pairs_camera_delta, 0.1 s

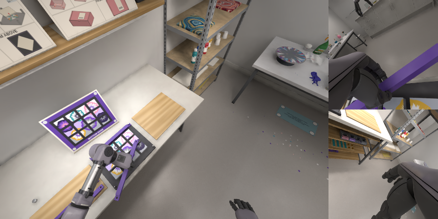R 323 483 611, 16 55 82, 3 -83 56, 96, tips 15 -12 123, 26 105 124, 5 106 125, -16 106 122, -40 102 103. L -218 340 816, 1 53 85, -97 -18 13, 18, tips 15 -29 124, 22 -62 125, 5 -62 125, -12 -43 56, -28 -40 51. Base. Camera 956, 0 -53 -85

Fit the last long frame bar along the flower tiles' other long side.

R: position x=+0 y=+0 z=+0 rotation rx=+0.0 ry=-0.2 rz=+0.1 thumb thumb_x=+0 thumb_y=+0 thumb_z=+0 ring ring_x=+0 ring_y=+0 ring_z=+0 | L: position x=+25 y=-9 z=+6 rotation rx=-0.5 ry=+10.0 rz=+15.9 grip=-15 thumb thumb_x=+4 thumb_y=-28 thumb_z=-11 index index_x=-1 index_y=+16 index_z=-6 middle middle_x=+0 middle_y=+14 middle_z=-7 ring ring_x=+0 ring_y=+0 ring_z=+0 little little_x=+0 little_y=+0 little_z=+0 | base forward=+0 left=+0 turn_left=+0.0
